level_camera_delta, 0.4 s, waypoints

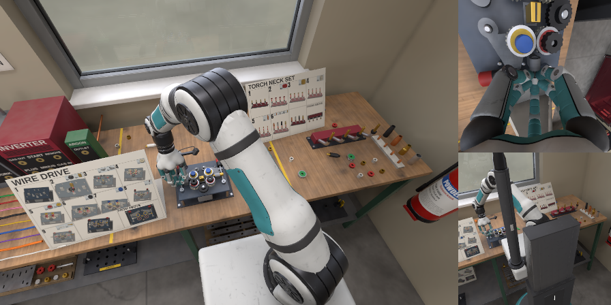R -204 751 427, 11 94 -32, -66 -17 -73, 9, tips 0 -15 145, 15 -5 145, 7 10 146, -6 8 145, -11 -3 146. Base. Camera 1702, 0 80 60, 100 0 0

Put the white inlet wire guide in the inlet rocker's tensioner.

R500500500500500500495t500499500i501500500m500501500r500501500l500501500 B500500500
